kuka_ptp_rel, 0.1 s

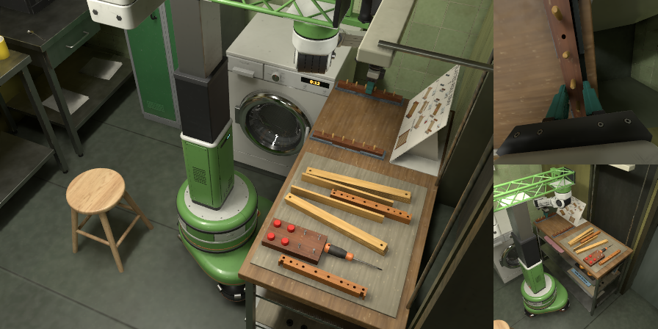R joints -105 67 100 46 -78 -68 54, 466 569 898, -3 0 -100, -1 100 0, 29. Torso joints 606. Base. Camera 673 -1288 2311, -28 62 -73, 91 40 -1

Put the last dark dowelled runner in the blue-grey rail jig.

PTP_REL {A1 0.01, A2 -0.20, A3 -0.21, A4 -0.20, A5 -0.09, A6 0.22, A7 0.19}
GRIP(0.5)
